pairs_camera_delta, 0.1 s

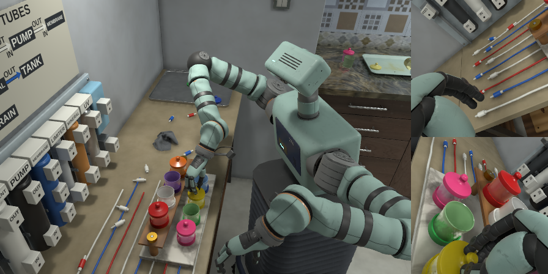R -32 171 1086, 0 84 54, -72 37 -59, 7, tips 12 27 105, 21 47 106, 5 46 105. L 75 285 739, 0 81 59, 98 -12 17, 64, tips 13 -1 105, 20 -77 105, 5 -78 105. Base. Camera 1727, 0 -81 -59

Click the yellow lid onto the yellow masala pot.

R: position x=+0 y=+1 z=+1 grip=+6 thumb thumb_x=+0 thumb_y=-3 thumb_z=-1 index index_x=+0 index_y=+4 index_z=-1 middle middle_x=+0 middle_y=+5 middle_z=+0 | L: position x=+0 y=+0 z=+0 rotation rx=+0.0 ry=+0.0 rz=+0.0 grip=+1 thumb thumb_x=+0 thumb_y=+0 thumb_z=+0 index index_x=+0 index_y=+0 index_z=+0 middle middle_x=+0 middle_y=+0 middle_z=+0 | base forward=+0 left=+0 turn_left=+0.0
